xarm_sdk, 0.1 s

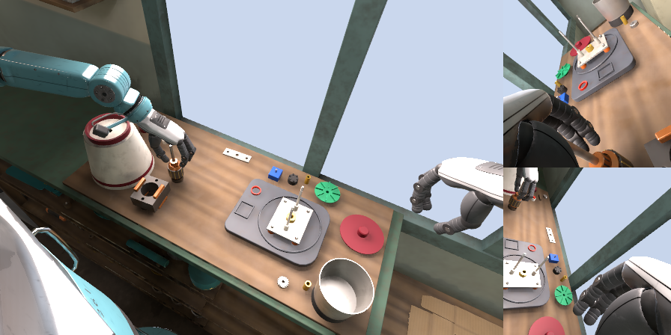R 525 -320 295, 0 0 -100, 55 84 0, 23, tips 15 28 124, 24 65 125, 6 66 125. L 450 197 90, 2 -4 -100, -53 85 -5, 29, tips 15 -25 124, 24 -69 126, 6 -69 125. Base. Camera 165 -236 657, 53 37 -76, 63 -78 7
right.set_servo_cartesian([525.0, -320.1, 294.8, 179.8, 0.0, 146.9])
right.set_gripper_position(201)
right.move_thumb(14.5, 27.7, 124.1)
right.move_index(24.3, 65.2, 125.2)
right.move_middle(6.4, 65.7, 125.1)
left.set_servo_cartesian([449.7, 196.8, 90.2, -177.4, 0.1, -148.3])
left.set_gripper_position(257)
left.move_thumb(15.0, -24.9, 124.1)
left.move_index(24.2, -68.9, 125.6)
left.move_middle(6.4, -69.0, 124.9)
base.move(0.0, 0.0, 0.0)

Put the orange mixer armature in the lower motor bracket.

right.move_thumb(14.5, 27.8, 124.1)
right.move_middle(6.5, 66.2, 125.3)
left.set_servo_cartesian([449.5, 197.0, 85.7, -177.4, 0.1, -148.3])
left.set_gripper_position(258)
left.move_thumb(15.2, -24.7, 124.1)
left.move_index(23.8, -68.5, 125.5)
left.move_middle(6.3, -68.2, 124.8)
